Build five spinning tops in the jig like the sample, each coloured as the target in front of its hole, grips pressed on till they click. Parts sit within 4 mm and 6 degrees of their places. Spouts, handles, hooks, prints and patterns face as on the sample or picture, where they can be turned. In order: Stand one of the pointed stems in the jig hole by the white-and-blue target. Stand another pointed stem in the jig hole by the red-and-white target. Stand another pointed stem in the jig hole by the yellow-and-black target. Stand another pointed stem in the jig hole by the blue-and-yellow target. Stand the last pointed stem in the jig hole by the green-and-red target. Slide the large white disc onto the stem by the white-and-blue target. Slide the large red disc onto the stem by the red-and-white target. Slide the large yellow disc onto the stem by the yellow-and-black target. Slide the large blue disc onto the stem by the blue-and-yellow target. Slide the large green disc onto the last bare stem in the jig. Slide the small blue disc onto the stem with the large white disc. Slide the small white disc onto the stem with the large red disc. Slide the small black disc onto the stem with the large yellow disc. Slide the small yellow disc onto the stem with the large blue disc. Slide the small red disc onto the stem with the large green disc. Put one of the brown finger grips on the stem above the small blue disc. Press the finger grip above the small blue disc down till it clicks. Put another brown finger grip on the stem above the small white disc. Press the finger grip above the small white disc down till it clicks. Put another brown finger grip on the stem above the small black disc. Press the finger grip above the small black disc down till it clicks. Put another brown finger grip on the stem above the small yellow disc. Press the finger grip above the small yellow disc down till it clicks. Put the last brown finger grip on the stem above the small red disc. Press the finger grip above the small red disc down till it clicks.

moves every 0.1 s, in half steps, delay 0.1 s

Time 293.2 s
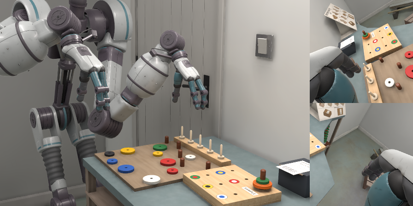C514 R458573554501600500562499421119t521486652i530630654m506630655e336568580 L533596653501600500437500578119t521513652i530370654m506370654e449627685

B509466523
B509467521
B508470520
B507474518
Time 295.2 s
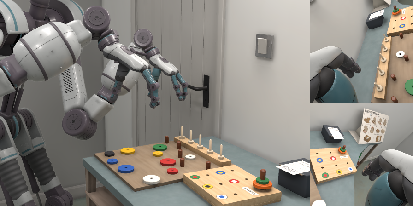C514 R490573565501600500591499458119t521486652i530630654m506630655e369568533 L512596688500600500409500541119t521513652i530370654m506370654e424627676

B480462575
B481463573
B481465570
B482467565
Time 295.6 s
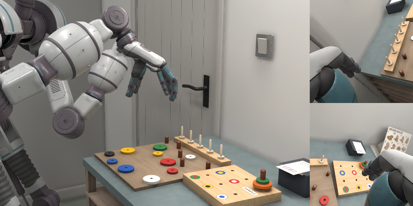C514 R502573585501600500598499480119t521486652i530630654m506630655e391568526 L495596710501600500402501520119t521513652i530370654m506370654e412627679

B484470559
B486473552
B488478544
B490483535
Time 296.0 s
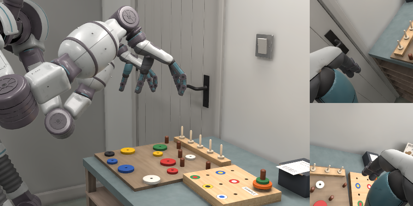C514 R508573602501600500600499497119t521486652i530630654m506630655e410568525 L480596723501600500400501502119t521513652i530370654m506370654e403627679

B493488526
B495492516
hold
hold
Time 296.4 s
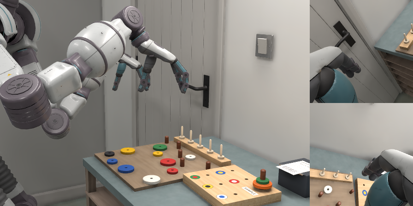C514 R509573609501600501600499504119t521486652i530630654m506630655e419568526 L473596728500600500400500495119t521513652i530370654m506370654e399627678

hold
hold
hold
hold
